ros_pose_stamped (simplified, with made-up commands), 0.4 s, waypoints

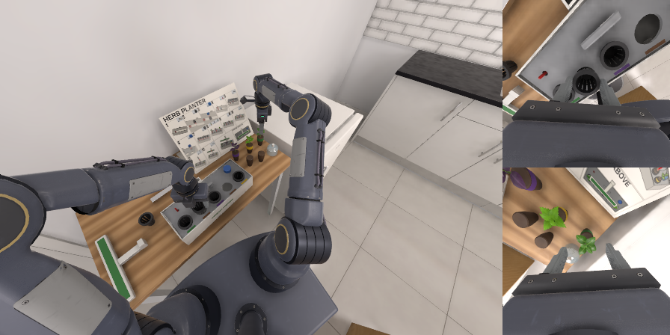R 604 -427 133, 0 0 -100, 86 -50 0, 74. L 361 3 117, 0 0 -100, -46 -89 0, 51. Base. Camera 37 -39 709, 51 -30 -81, -50 -86 0
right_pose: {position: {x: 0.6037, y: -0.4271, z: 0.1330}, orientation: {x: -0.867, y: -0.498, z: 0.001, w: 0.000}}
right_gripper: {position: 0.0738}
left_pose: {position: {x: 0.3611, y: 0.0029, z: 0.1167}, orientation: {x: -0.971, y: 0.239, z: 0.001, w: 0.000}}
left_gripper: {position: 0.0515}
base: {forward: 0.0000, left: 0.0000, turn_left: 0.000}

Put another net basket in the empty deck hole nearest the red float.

right_pose: {position: {x: 0.6036, y: -0.4272, z: 0.1328}, orientation: {x: -0.867, y: -0.498, z: 0.001, w: 0.000}}
left_pose: {position: {x: 0.3610, y: 0.0034, z: 0.0914}, orientation: {x: -0.971, y: 0.240, z: 0.000, w: 0.000}}
left_gripper: {position: 0.0428}
base: {forward: 0.0001, left: -0.0001, turn_left: 0.000}
